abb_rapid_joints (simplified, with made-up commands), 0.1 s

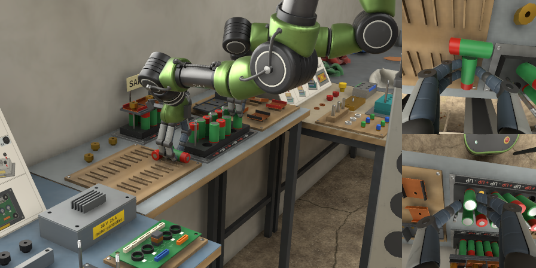R joints -17 -13 105 -40 -99 -79, 372 -207 932, 3 0 -100, -4 100 0, 27, tips 0 -22 145, 12 21 146, -12 22 147. L joints -16 3 80 40 -81 89, 449 45 881, 0 0 -100, -18 -98 0, 21, tips 0 18 145, 12 -19 147, -12 -20 146. Torso joints 816. Base. Camera -150 1258 1463, 37 -85 -37, -91 -41 2
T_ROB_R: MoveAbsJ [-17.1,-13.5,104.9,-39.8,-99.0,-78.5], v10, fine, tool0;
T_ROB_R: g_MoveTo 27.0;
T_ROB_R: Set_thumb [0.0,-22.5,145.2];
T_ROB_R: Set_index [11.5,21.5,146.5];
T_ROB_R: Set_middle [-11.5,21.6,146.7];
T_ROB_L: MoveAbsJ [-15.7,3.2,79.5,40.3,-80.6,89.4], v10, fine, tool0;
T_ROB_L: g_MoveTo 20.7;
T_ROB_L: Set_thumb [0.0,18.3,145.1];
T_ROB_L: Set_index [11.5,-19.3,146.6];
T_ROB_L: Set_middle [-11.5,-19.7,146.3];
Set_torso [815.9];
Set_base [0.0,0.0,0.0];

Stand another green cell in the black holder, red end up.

T_ROB_R: MoveAbsJ [-17.5,-13.6,109.7,-40.4,-102.2,-82.1], v200, fine, tool0;
T_ROB_R: g_MoveTo 27.2;
T_ROB_R: Set_thumb [0.0,-22.6,145.2];
T_ROB_R: Set_index [11.5,21.1,146.4];
T_ROB_R: Set_middle [-11.5,21.8,146.6];
T_ROB_L: MoveAbsJ [-14.6,4.0,82.0,42.3,-84.6,94.5], v100, fine, tool0;
T_ROB_L: g_MoveTo 5.7;
T_ROB_L: Set_thumb [0.0,5.9,140.6];
T_ROB_L: Set_index [11.5,-8.6,142.8];
T_ROB_L: Set_middle [-11.5,-10.0,143.3];
Set_base [0.1,0.0,0.0];
